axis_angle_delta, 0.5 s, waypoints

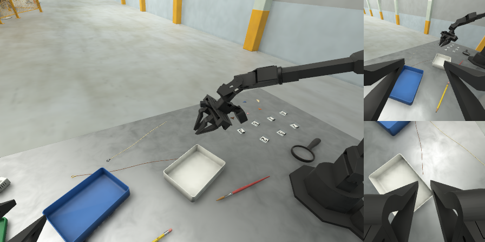R 391 -181 128, 18 51 -84, 95 -32 0, 20. L 242 243 232, 61 -77 -20, -77 -63 8, 66. Camera 28 114 511, 68 -42 -60, -50 -87 5

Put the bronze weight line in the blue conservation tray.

right position: 0.5 1.9 -1.3; rotation: -0.90 0.43 -0.08 6.3; gripper: 1.7
left position: 0.0 0.0 0.0; rotation: 0.42 -0.30 -0.86 0.1
